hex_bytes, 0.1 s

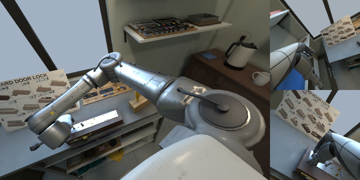R -370 580 258, -12 99 8, -42 -13 90, 0, tips 18 42 123, 19 60 124, 7 47 73, -11 45 65. L -618 197 -128, 0 100 0, 63 0 -78, 104, tips 9 10 133, 25 -112 135, 7 -113 135, -11 -113 131. Base. Head -39 46. Camera 663, 0 72 70, 100 0 0

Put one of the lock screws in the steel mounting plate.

7FA7FD80F800800800FFF800800800800800800800800800800800800800800800800800800000800800800800800800800800800800800800800800800800800
